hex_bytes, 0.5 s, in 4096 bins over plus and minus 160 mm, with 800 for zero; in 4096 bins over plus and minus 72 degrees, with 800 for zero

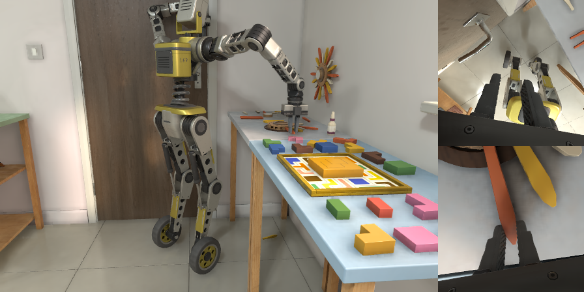R 344 293 1391, 0 100 0, 99 0 13, 16. L -110 -155 2034, 0 100 0, 71 0 -70, 28. Base. Camera 1145, 0 26 97, 100 0 0

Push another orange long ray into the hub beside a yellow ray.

92981F7F87FE813804EBE800800800800800800BE27FC7FA7FD
